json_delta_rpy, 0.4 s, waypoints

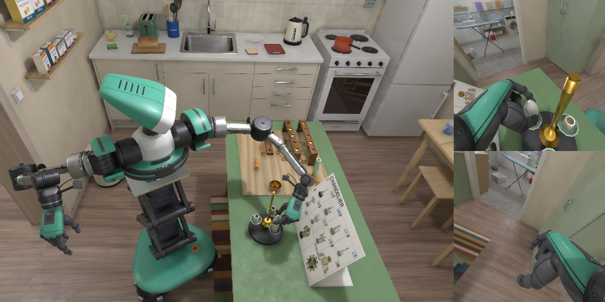R 328 -397 379, 12 22 -97, 87 -50 -1, 42, tips 15 8 124, 15 86 125, 6 44 75, -10 40 66, -21 39 59. L 496 362 160, -30 -41 -86, -81 59 0, 12, tips 15 -26 124, 25 -63 125, 6 -44 66, -10 -41 58, -21 -40 53. Base. Camera 1015 -260 1278, -62 40 -68, 52 86 4

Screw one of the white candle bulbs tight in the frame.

{"right": {"position": {"x": 0.4, "y": -0.2, "z": 0.4}, "thumb": {"thumb_x": 0.4, "thumb_y": 0.1, "thumb_z": 0.5}, "middle": {"middle_x": 0.0, "middle_y": 0.0, "middle_z": 0.1}, "ring": {"ring_x": -0.1, "ring_y": 0.1, "ring_z": 0.2}, "little": {"little_x": 0.2, "little_y": 0.0, "little_z": 0.1}}, "left": {"position": {"x": 1.0, "y": 0.7, "z": -0.8}, "rotation": {"roll": -0.2, "pitch": 0.0, "yaw": -16.2}, "grip": 0.00, "thumb": {"thumb_x": 5.2, "thumb_y": -28.1, "thumb_z": -10.0}, "index": {"index_x": -4.8, "index_y": 24.3, "index_z": -10.6}, "middle": {"middle_x": 0.0, "middle_y": -1.0, "middle_z": -2.9}, "ring": {"ring_x": 0.0, "ring_y": -0.4, "ring_z": -1.5}, "little": {"little_x": -0.1, "little_y": -1.6, "little_z": -1.6}}, "base": {"forward": 0.0, "left": 0.4, "turn_left": 0.0}}
